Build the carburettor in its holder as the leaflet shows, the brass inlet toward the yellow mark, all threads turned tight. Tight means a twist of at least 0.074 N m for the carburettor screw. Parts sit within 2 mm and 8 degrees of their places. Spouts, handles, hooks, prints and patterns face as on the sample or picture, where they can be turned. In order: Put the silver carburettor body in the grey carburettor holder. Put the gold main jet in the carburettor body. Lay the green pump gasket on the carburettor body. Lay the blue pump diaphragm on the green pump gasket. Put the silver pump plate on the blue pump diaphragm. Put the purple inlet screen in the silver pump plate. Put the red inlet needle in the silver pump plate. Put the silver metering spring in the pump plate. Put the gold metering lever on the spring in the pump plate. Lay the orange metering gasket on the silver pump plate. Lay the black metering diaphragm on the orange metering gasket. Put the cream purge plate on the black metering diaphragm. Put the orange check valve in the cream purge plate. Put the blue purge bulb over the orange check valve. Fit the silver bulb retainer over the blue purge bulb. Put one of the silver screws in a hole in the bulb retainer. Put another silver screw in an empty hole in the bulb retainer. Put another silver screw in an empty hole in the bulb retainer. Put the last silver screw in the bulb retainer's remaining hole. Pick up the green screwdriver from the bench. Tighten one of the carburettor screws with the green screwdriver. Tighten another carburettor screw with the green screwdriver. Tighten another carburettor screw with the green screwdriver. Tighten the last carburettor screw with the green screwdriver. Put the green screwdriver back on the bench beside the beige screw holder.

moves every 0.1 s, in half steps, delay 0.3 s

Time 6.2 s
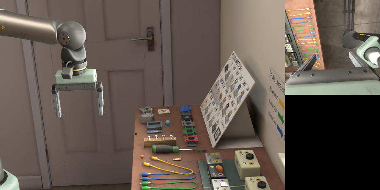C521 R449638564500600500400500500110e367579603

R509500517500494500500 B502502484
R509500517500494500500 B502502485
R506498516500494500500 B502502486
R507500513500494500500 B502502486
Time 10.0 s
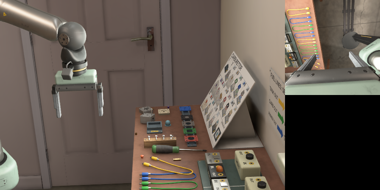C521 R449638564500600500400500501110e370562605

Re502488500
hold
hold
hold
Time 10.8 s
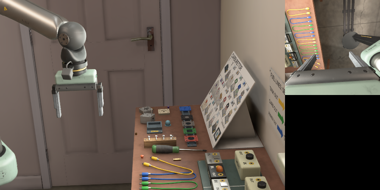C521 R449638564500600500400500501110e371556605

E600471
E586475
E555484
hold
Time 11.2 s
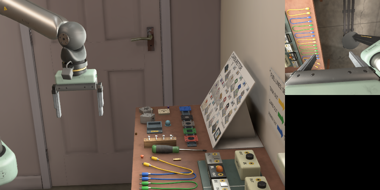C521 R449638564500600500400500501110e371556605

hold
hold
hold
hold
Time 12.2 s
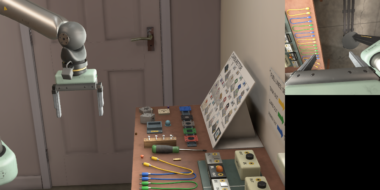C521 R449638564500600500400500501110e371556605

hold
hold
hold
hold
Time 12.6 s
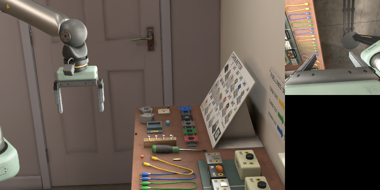C521 R449638572500600500400500501110e371556612

hold
R504508518500506500500
R511516540500514500500
R519526564500524500500
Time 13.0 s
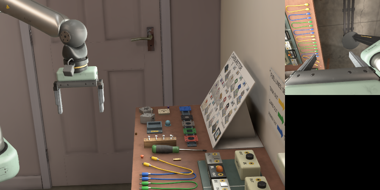C521 R449638571500600500400500501110e371556612

R524534581500530500460
R526536592500532500460
R526536592500534500465
R526538592500534500500
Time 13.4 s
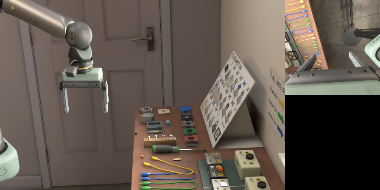C521 R451641579500600500401500512110e372556613

R528538593500534500500
R528538595500534500500
R526536592501534498500
R526536592503534499500
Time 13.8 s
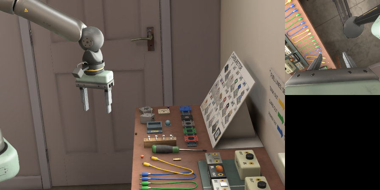C521 R457650600500600500407500536069e375557616

R526538592502534501500
R526538592500534500500
R526536592500534500500
R526536592501534498500
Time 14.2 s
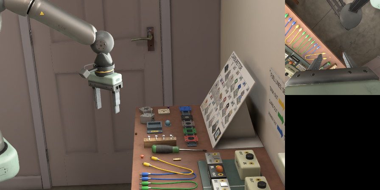C521 R464659623500600500422500562069e382559620

R528538593501534498500
R528538595500534500500
R526538592500534500500
R526538592501534498500
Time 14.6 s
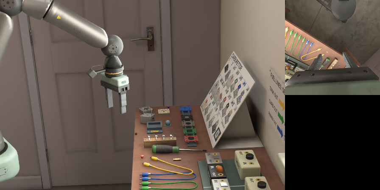C521 R469666641500600500438500578069e392563627

R526536592503534499500
R528536593502534501500
R526538592500534500500
R526538592501534498500
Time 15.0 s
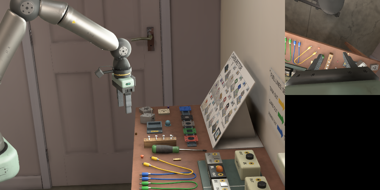C521 R476676665500600500464500593069e402570638

R527538590501534498500
R526538592500532500500
R526536594500532500500
R528536593501534498500
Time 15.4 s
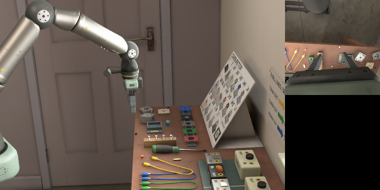C521 R481683683500600500486500599069e410580651

R526538592501534498500
R527538590501534498500
R526536588503532499500
R521528567500524500500
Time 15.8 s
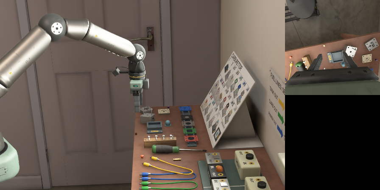C521 R488693707500600500516500599069e416594665

R514518545500516500500
R507508522
hold
R500500500
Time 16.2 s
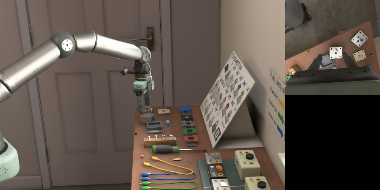C521 R493700724500600499536501593069e420613676

hold
hold
hold
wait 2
R504514501500506500500
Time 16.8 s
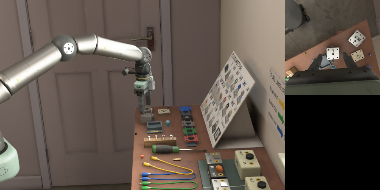C521 R493701725500600500538500593069e421617677

R506530500500508500500
R504540499
R502542501500502500500
R500536500
R500526500
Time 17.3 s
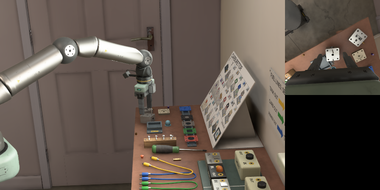C521 R494705725500600500541500591069e422619677

R500512500
hold
hold
hold
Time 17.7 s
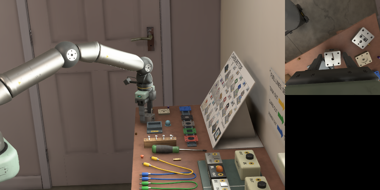C521 R494712725500600500542500591069e423623678

R500500500500500500478
hold
hold
hold
hold
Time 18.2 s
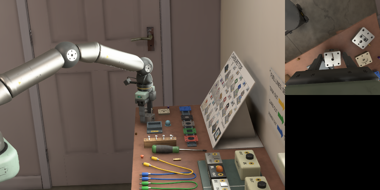C521 R494712726500600500542500591067e423624678

R500500500500500500494
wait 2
R501482498500498500500
R503466492502494501500
R508464477504484499500
R514474462506474500500
R518484455508470501500
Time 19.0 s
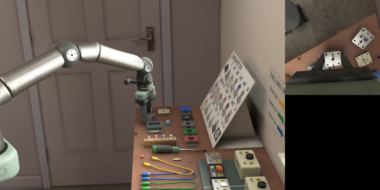C521 R494712725500600500541500591051e423623678

R518494455508470501500
R516500455508468501500
R515500459506470500500
R511500468504478501500
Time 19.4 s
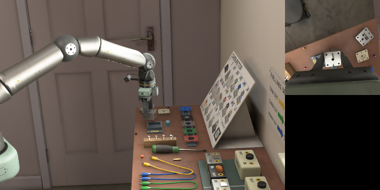C521 R497705718499600505525496597051e425615672

R507500479504486501500
R504498489502492501500
hold
hold
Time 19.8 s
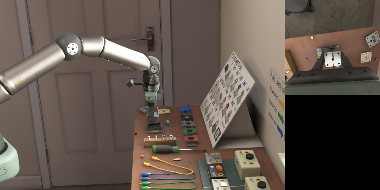C521 R500705709497600509504491600051e428613664

hold
hold
hold
hold
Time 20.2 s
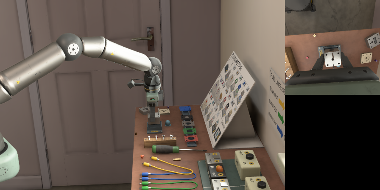C521 R501705708496599510500490600051e429612663

R500512500
R501526498
R501530498
R500524500
R500512500
hold
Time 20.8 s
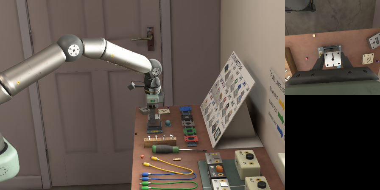C521 R501708708496599510500490600051e429614663

hold
R500502500500500500510
R500502500500500500509
hold
hold
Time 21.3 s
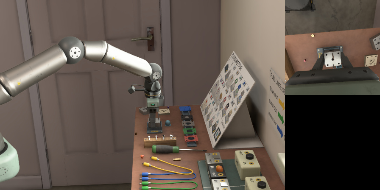C521 R501711708496599510500490600051e430616663

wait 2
R500480500
R498456499
R493430495
R483420488498500499460
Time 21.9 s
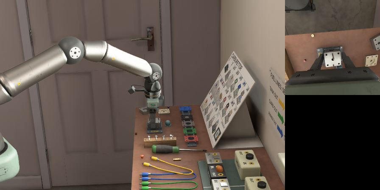C521 R501711708496599510500490600060e430616664

R459456466492500497460
R437504450489502496472
R432540448489502496500
R440554453490500499500
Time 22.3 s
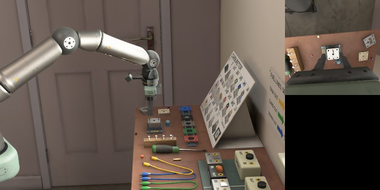C521 R499698706497600509500491600045e426606662

R461554471494500500500
R485544488
R495526496498500499500
hold
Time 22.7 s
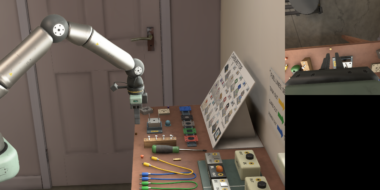C521 R484705695499600501501499600017e418595661

R500500500
hold
hold
hold
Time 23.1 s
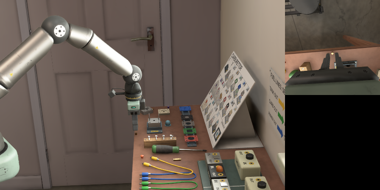C521 R483710694500600500501500600017e419596662

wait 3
R500512500
R500524500
R502526501
R500520500
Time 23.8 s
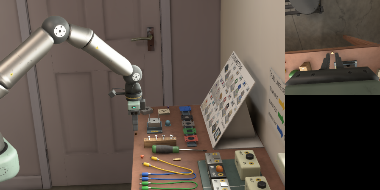C521 R483710694500600500501500600017e419596662

R500510500
hold
hold
hold
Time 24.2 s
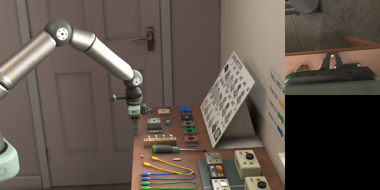C521 R483715694500600500501500600017e420599663

R500500500500500500490
hold
hold
hold
hold
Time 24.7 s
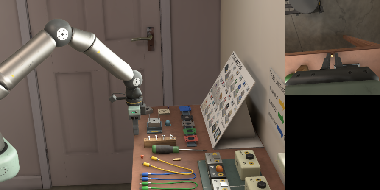C521 R483715694500600500501500600007e421599663

R500500500500500500497
hold
R500500500500500500507
hold
hold
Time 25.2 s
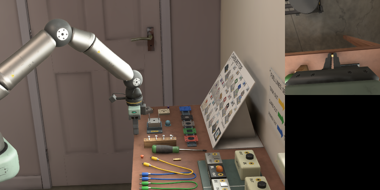C521 R483715694500600500501500600006e421599663

hold
hold
R500484500
R504466501
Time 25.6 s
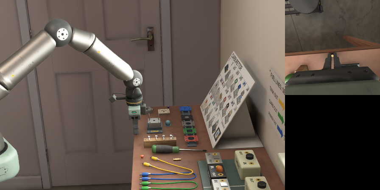C521 R483715694500600500501500600007e421599663

R514448509
R529438521
R545440533
R557450542
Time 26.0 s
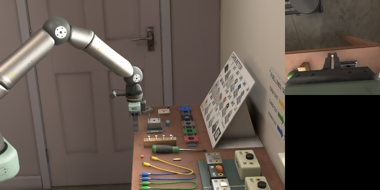C521 R484710695500600500501500600007e420597662

R563460544
R558466540
R541486527
R522506516
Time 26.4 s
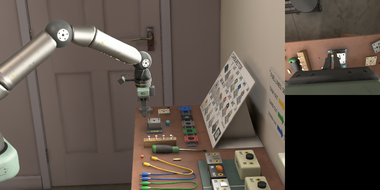C521 R493699701500600500501500600007e421600664

R510510508
hold
hold
hold
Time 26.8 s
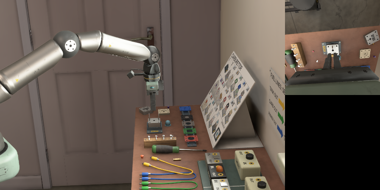C521 R502695707500600500501500600007e426610666

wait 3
R500512500
R500526500
R500536500
R500536500
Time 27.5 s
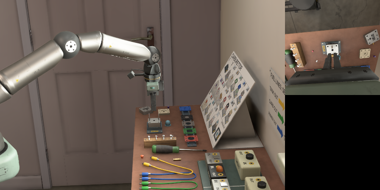C521 R502696708500600500501500600007e426611666

R500532500
R500528500
R498520499
R500514500
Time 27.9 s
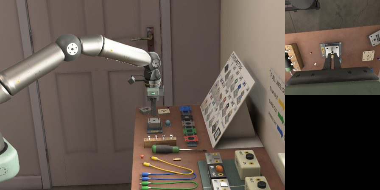C521 R502702708500600500501500600007e427614667

R500508500
R500504500
hold
hold
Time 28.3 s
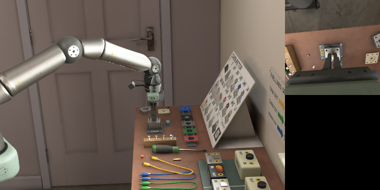C521 R502707708500600500501500600007e428616667

R500500500500500500510
R500500500500500500508
hold
hold
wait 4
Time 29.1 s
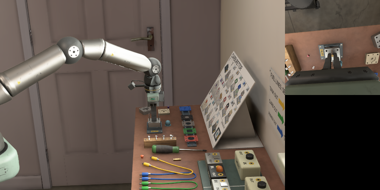C521 R502708708500600500501500600017e428617667

hold
hold
R500494500
R500488500
R500490500
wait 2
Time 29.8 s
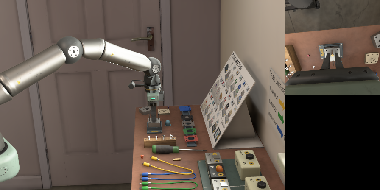C521 R502707708500600500501500600015e428616667

R500500500500500500485
hold
hold
hold
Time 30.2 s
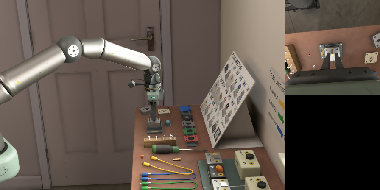C521 R502706708500600500501500600009e428616667

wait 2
R500510500
R500518500
R500520500
R500522500
R500530500
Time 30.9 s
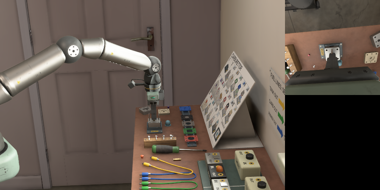C521 R502706708500600500501500600000e428616667

R500538500
R500540500
hold
hold
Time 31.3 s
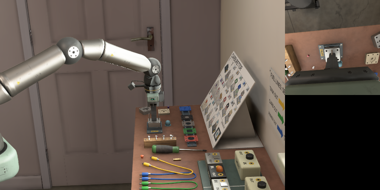C521 R502708708500600500501500600000e428617668

R500524500
R500502500
R503468499
R511430493501500496540
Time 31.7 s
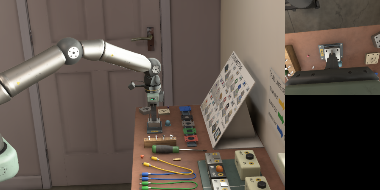C521 R502708708500600500501500600000e428618668

R534422482501500490540
R557444472499500485540
R572480464498500482529
R581512459499500478500
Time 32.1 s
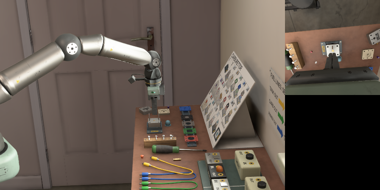C521 R504698707502600500501499600016e427613666

R584532456502500477500
R581538459501498479500
R573544462499500480500
R562550469500500483500
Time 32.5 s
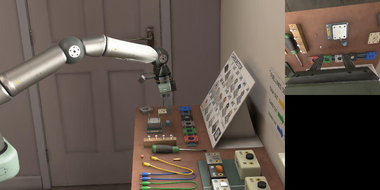C521 R521696698516599500501500600060e430615663

R539546480500500487500
R516538491
R503520499
R500506500
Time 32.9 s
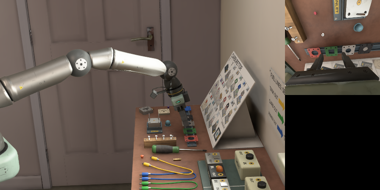C521 R536706690529596500501500600060e436627659

hold
R499500502
hold
hold
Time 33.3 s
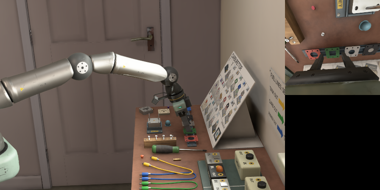C521 R537709690531595500501500600060e437630659

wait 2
R504510499499500502500
R506520500501500504500
R506522500
R504514499
R504510501
